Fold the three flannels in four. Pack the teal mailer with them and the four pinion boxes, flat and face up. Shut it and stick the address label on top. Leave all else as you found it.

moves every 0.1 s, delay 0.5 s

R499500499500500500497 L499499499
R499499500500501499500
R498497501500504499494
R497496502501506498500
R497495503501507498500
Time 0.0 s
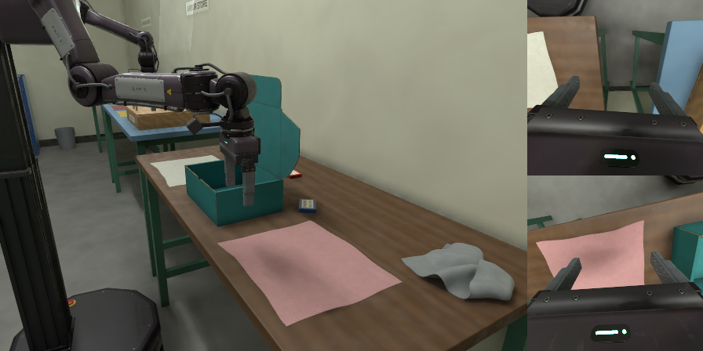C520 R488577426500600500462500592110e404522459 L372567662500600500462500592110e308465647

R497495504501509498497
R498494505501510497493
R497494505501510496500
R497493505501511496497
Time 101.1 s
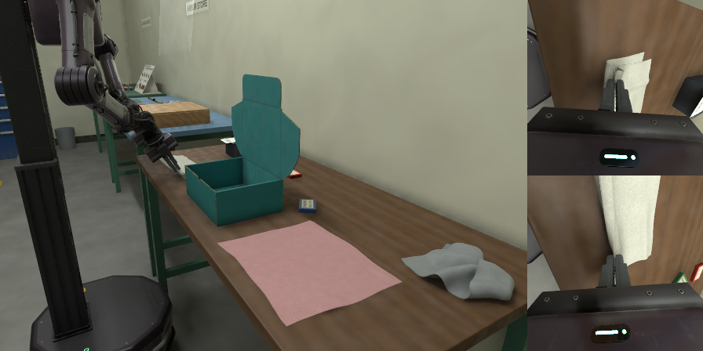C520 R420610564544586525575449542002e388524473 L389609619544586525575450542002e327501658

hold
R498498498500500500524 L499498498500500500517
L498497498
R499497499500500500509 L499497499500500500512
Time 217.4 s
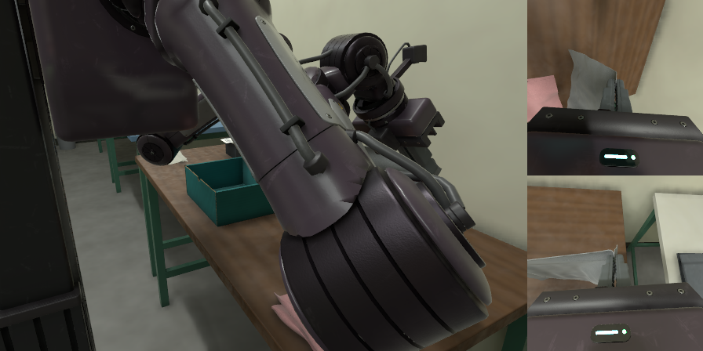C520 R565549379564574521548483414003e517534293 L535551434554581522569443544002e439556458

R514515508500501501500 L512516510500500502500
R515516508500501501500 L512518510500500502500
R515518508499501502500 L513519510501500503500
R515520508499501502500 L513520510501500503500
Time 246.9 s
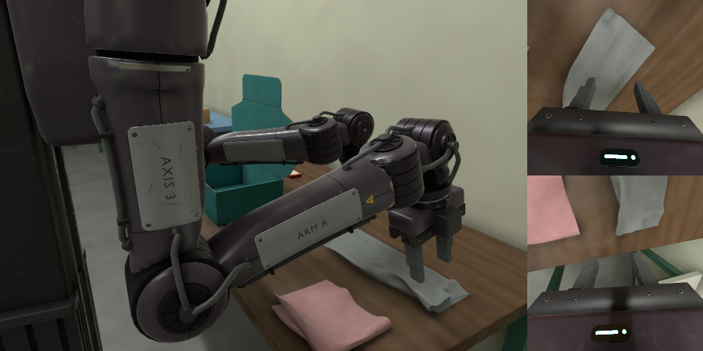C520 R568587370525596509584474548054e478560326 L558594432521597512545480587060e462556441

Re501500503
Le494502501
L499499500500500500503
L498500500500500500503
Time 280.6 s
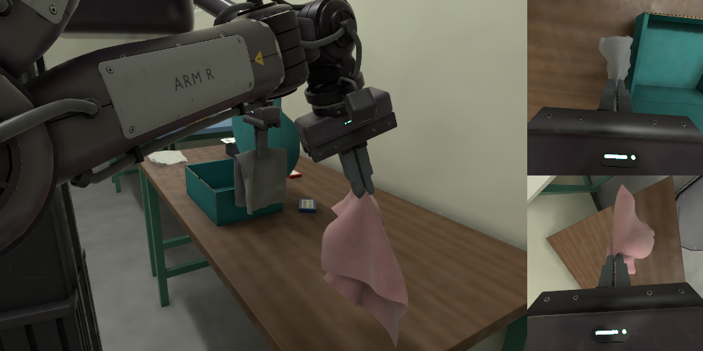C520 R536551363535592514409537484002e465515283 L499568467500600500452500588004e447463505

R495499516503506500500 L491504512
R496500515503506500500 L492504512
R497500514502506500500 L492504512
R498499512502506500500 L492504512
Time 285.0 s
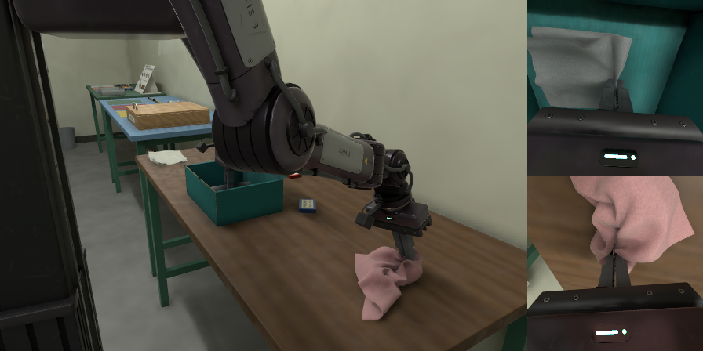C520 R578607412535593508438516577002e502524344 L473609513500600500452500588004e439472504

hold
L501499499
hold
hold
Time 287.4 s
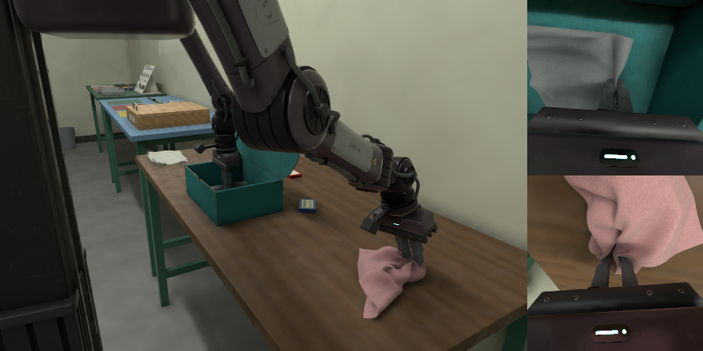C520 R581611414535593508441515579023e506520350 L471611517500600500452500588004e440473504

R495483497 L499499499
R495483496 L497498502
R496483497501500500503 L496497504
R496485497 L496497505
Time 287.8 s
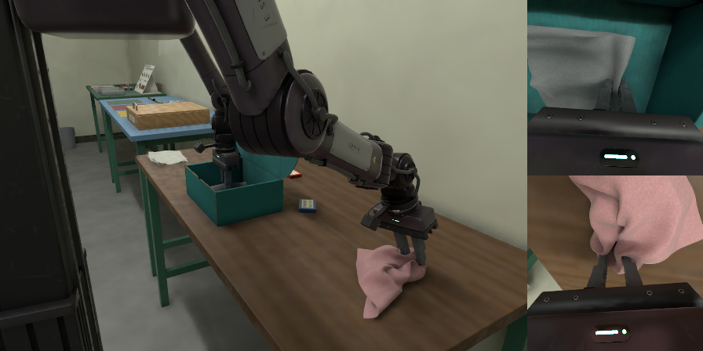C520 R581608413535593508441515579029e505521348 L471611518500600500452500588016e439473504

R496485496500501500500 L496497506
R495485496 L496497505
R495485497501502500503 L496497505
R495485496501502500500 L496497505
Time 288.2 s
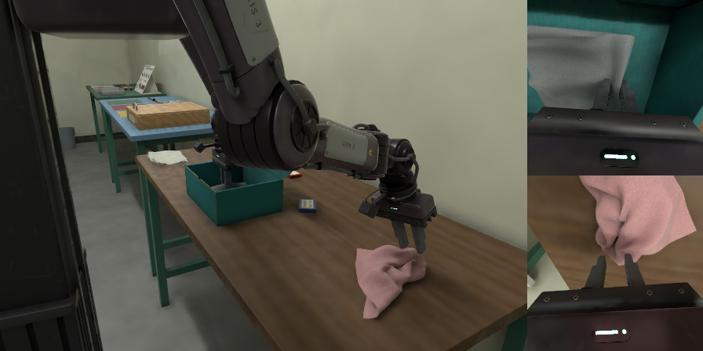C520 R579601413535593508441515579032e502523344 L470610519500600500452500588016e439473504

R495485496501502500500 L497497503
R495485496501502500500 L498496501
R495485496501503500500 L499492500
R495485496501503501500 L499485499
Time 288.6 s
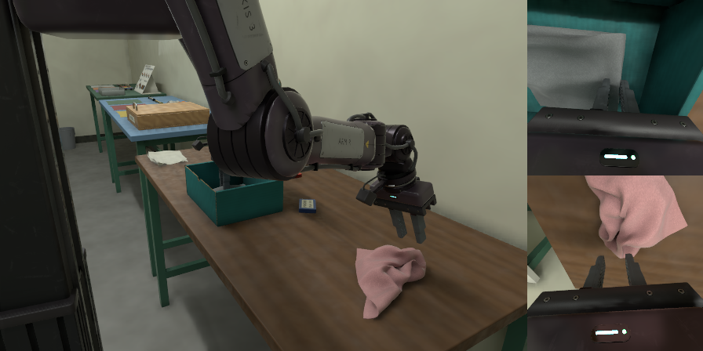C520 R578594412535593508442515580035e500525340 L469610521500600499452501588016e438473504

R495485496501503501504 L500479499
R495485496501503500500 L500474498
R495486496501503500505 L501472496500500500503
R495487496501503500500 L502473493
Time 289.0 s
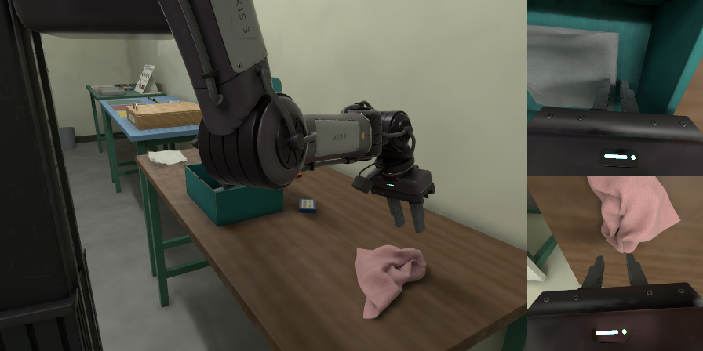C520 R575588411535593509445513582035e498526337 L468608523500600499452500588016e437472504

R495488497501503500507 L504474489501500499506
R496489497501503500500 L506473485
R496489497501502500500 L508472482501500499500
R496491497501502501500 L509473480501500498500
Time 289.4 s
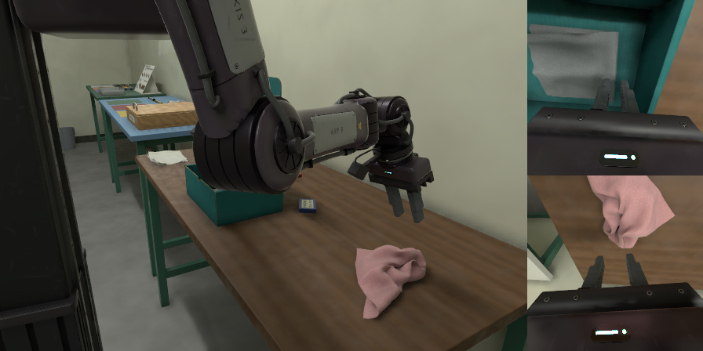C520 R573582409535593508449511585035e498527335 L468599523500600500452500587016e432467505

R497492497 L509475479501500498505
R497493497500501500500 L509477480
R498495498500501500503 L507480482500500499503
R500497499 L506484485
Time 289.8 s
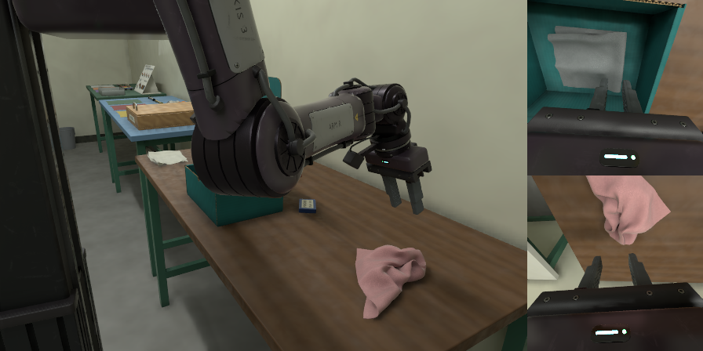C520 R572577408535593508452510587042e498527333 L470587518501600501452500587022e423461504

L504489490
hold
hold
hold
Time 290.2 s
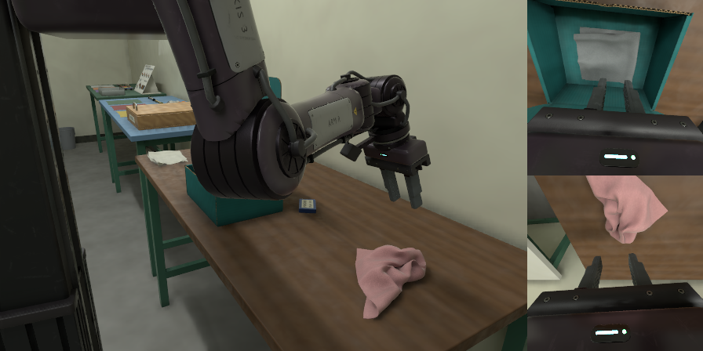C520 R570573408535593508454509588042e498527331 L474576509504600502452500588030e416458502

L499499498
hold
L499499498501500499500
L499499499
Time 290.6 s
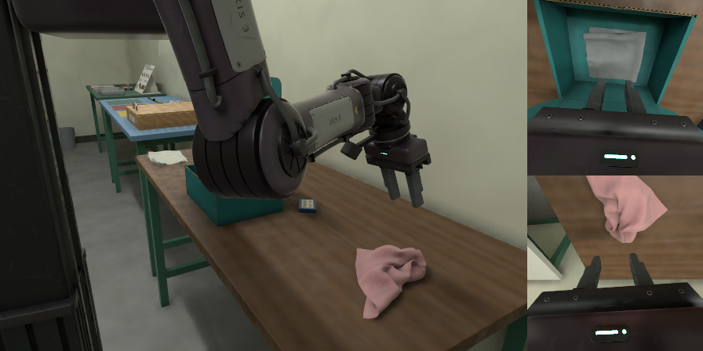C520 R571573408535593508454509588045e498527331 L476573506504600502452500587030e414457502

hold
hold
R498500497 L503499492500501500503
R497500495 L507498485
R497500493 L509497480500501500500
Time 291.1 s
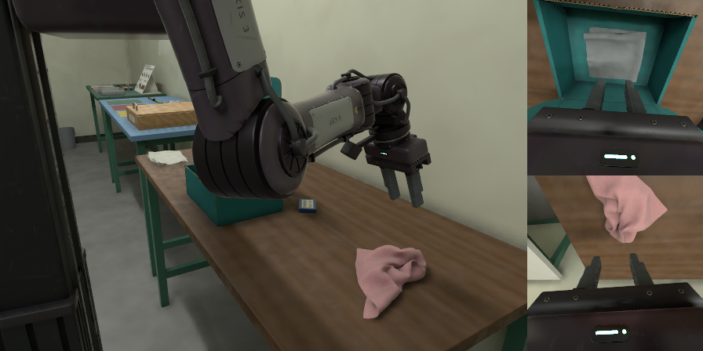C520 R571573408535593508454509588045e498527331 L476573506505600502452500588030e414457502

R497500493500500501500 L511497476500501500500
R496501492 L513496472500502500500
R495501492500500501500 L515496470500502500504
R495501491500501502500 L516497469501502500500
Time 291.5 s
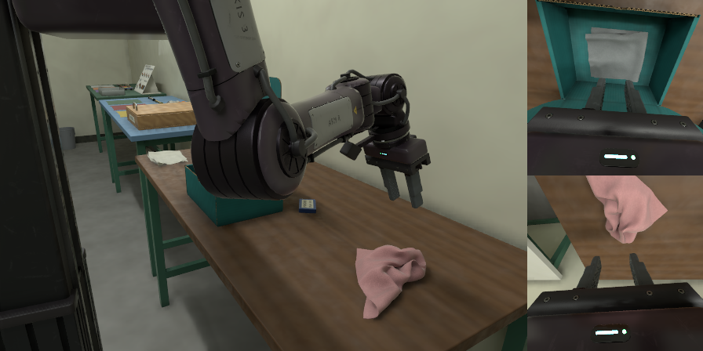C520 R570573407535593508454509588045e498527331 L477573504505600502452500588030e414457502

R495501490 L516497467500502500500
R494501489499500501500 L516497467500502500500e528505505
R494501489499500501500 L516497467500502500503
R494501489500500502500 L516497470500503500500
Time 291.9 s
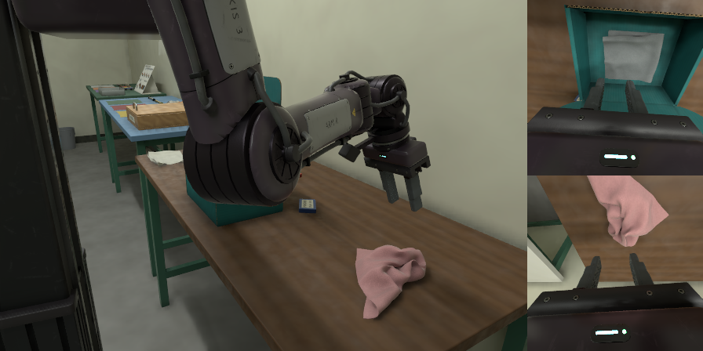C520 R569574405534594508454509588045e497527329 L482572493505600502454500589037e418458503

R494501488500500502500 L514499471
R493502488499500502500 L514499473500502500500
R493502488 L514499474500503500500
R493501489500500501500 L515500475501503500500
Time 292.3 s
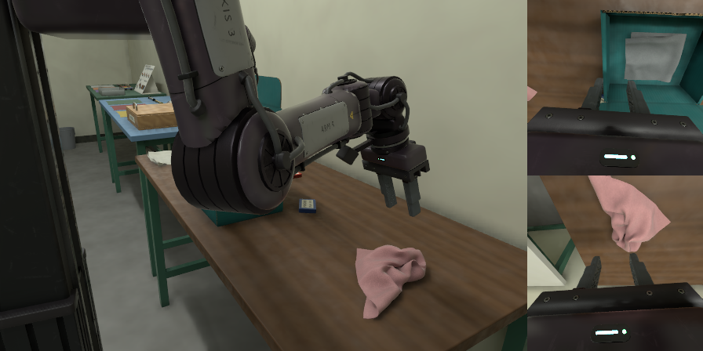C520 R566574401531595507454509589045e494528326 L489571480505600503457500590040e428460505

R494502488500500502500 L516501476501502500503
R494502488 L517501477500503500500
R493502489499500502500 L517501477500503499500
R494501488 L517501477500503499500e531505491
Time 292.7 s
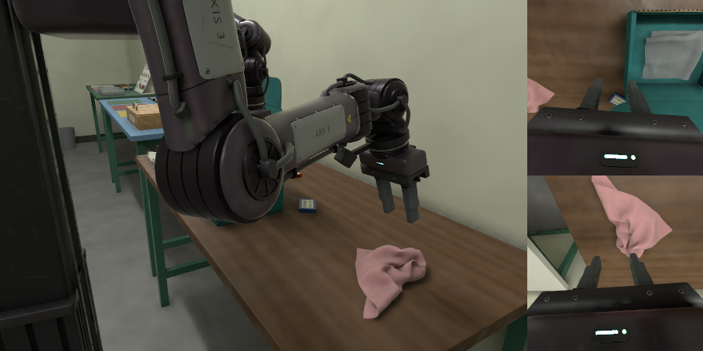C520 R564575396529596506454508589045e492529324 L496570467505600502460500592040e440463506

R494501489500501501500 L517501478500503500500
R494501490500501501500 L517501480501503500500
R494501490499500502500 L517502481
R495501490 L517502482500502499500
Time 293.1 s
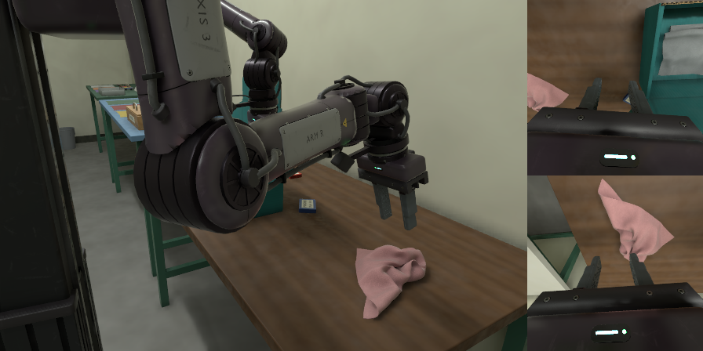C520 R561576391527596506454507589045e488529321 L504571457505600503465499594043e454467504

R495501491500500501500 L516502483500503499500
R495501493500500501500 L516503484
R496500494500500501500 L518503485500502500500
R497500494 L520504487500502500500
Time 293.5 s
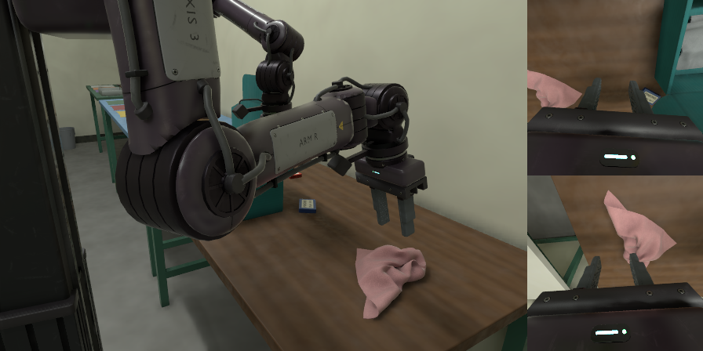C520 R559577387524597505455507589045e485529318 L511572448506600503469499595043e466470500

R497501495 L521506489500502500500e521502486
L519506490500502500500
L518505491500502500500
R499499499 L515505493
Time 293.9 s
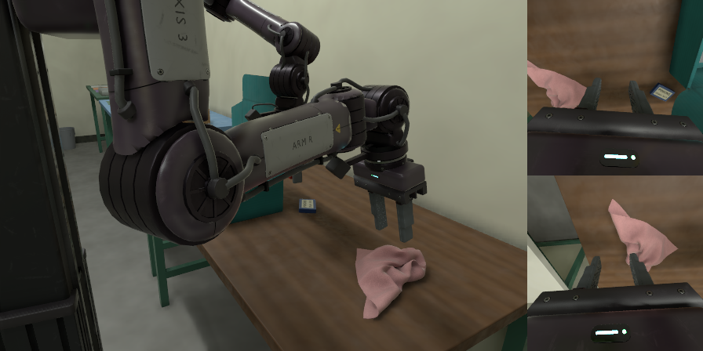C520 R557578384523597505454506589045e483529317 L519574441506600503471499596043e476472495

L512504495500501499500
L506501497
hold
hold
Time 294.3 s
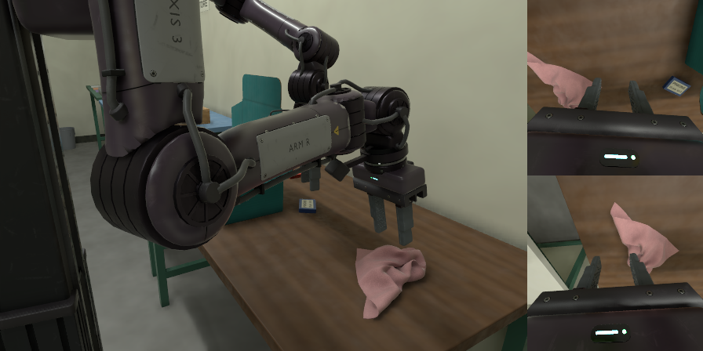C520 R556578382522597505454506589045e481529316 L528576436506600503475499597043e484474488

hold
hold
hold
L499500500
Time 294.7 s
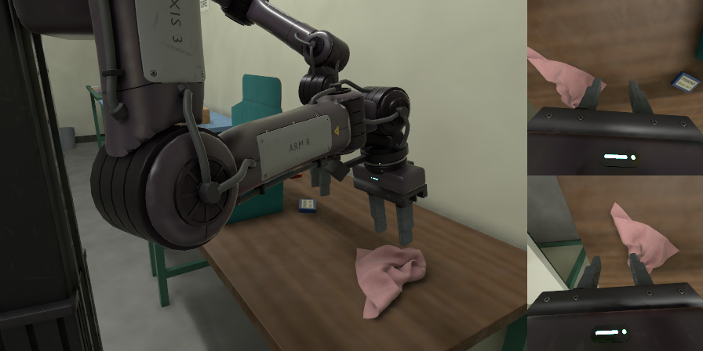C520 R556578382522597505454506589045e481529315 L533578434506600503476499597043e488475485

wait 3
R499501500499497501500 L501501499501503500500
R498503500499494501500 L503503499501506500500
R498504499499492500500 L505505499501508501500
R498505499498491500500 L505506498501510501500
R498506499498489501500 L506507497500512500500
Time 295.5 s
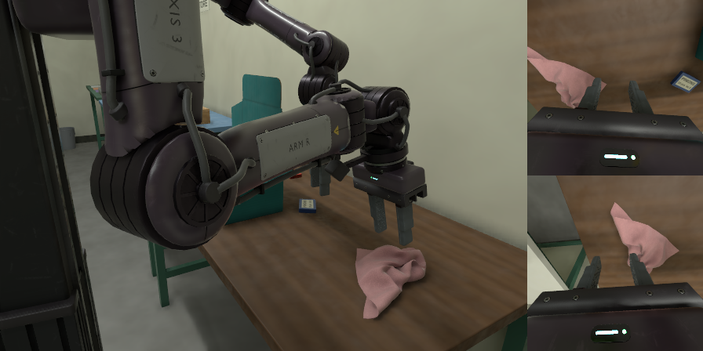C520 R556578382522597505454506589045e481529316 L533578435506600503476499597043e488475485

R498507500498488501503 L508508498500513500500
R497507500498486500500 L509508498501514500500
R497508499497485500500 L509509498501515500500
R497509499497485501500 L509510498501515500500
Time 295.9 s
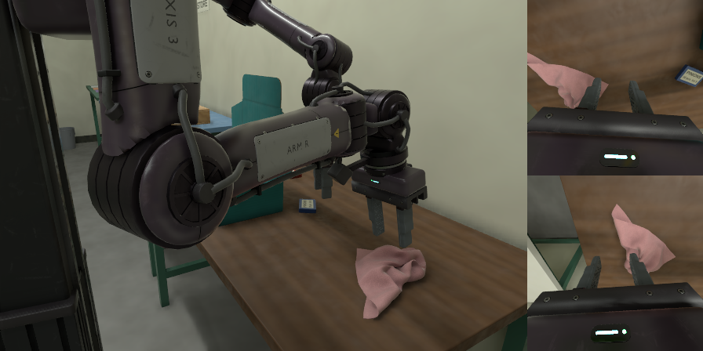C520 R556580382521598505446507584045e480529316 L535580434506600504486497599043e489476483

R498508500497484501500 L510510498501516500500e511498488
R497509500497484501500 L511510497501516500500
R498510499497484501500 L511510497501516501500
R498509499497483501500 L509512497501516501500
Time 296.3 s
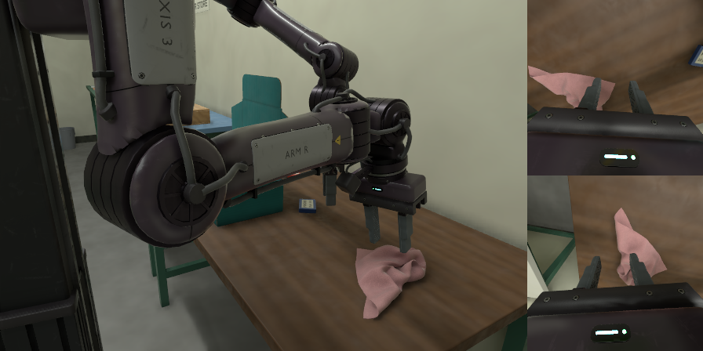C520 R555583382519598505430510571045e479530317 L539584434506600503506497600043e492477480

R497509499497482501500 L510511498501516500500
R497510500497483501500 L510511498501516500500
R497511500497483501503 L510511498501516500500
R498510500498483500500 L510511497501514500500
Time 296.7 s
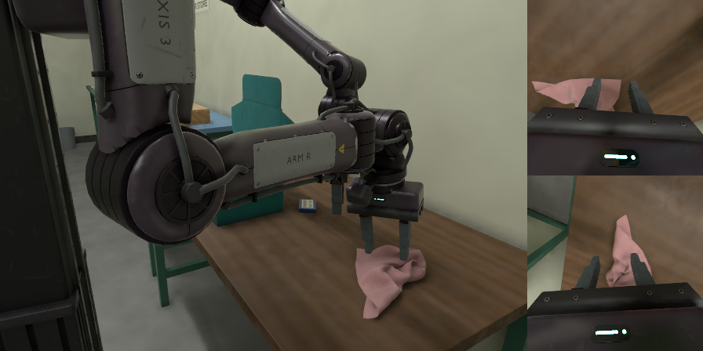C520 R554588383516599505415511551048e478529318 L543589433506600503531495595043e496476475

R498510499498484500500 L510511497501513500500
R498510499497485501500 L509511497501514501500
R499510500497485501500 L509511497500514502500
R499511501498484501500 L510512496499513502500
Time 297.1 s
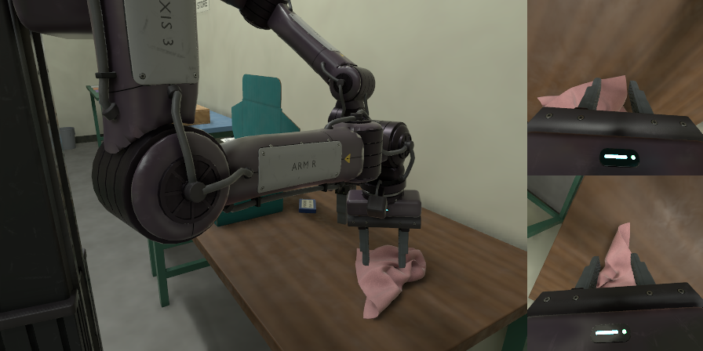C520 R553592383513599504404511526048e479530319 L548594432506600503553495584043e500478469

R498511501499484502500 L510512496499513501500
R498511501499484503500 L510512496500513501500
R498512500499483503500 L509512497500512501500
R498512500499484502500 L506512498500509501500
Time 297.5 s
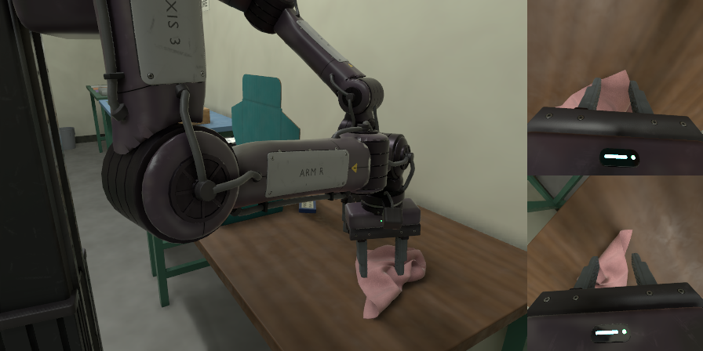C520 R553597383511599503401511501051e481530319 L553600430505600503571495571043e503481462

R499512501499486502500 L503510499500506501500
R499512501499488502500 L500510499
R499511501499492501500 L499511500
R498511500499496501500 L498511501499500501500
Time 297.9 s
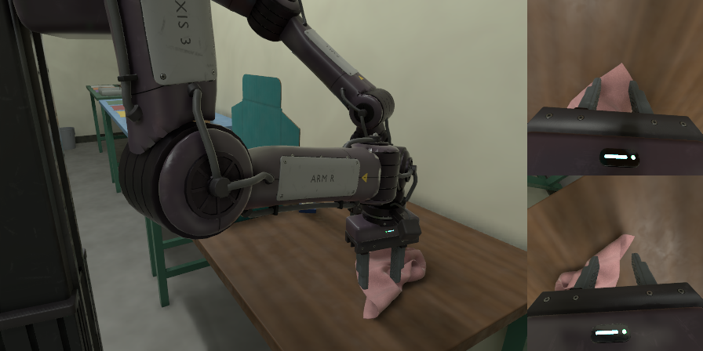C520 R553603383507600503403507476051e484530321 L558606429502600501584497555043e505485452

R499510500499499502500 L498509500
R499509500 L498507500
R499509499499500501500 L498505500500500500496
R499508499 Le496506490
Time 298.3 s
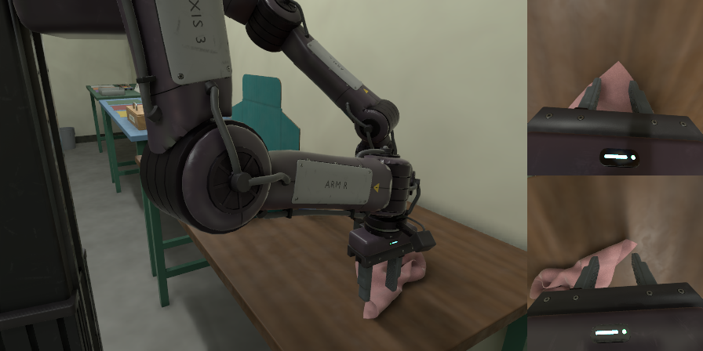C520 R553608383503600502410504457051e488529322 L560611428501600501587499548043e505490442

R500506501500500501500
R500503501
R499501501
hold
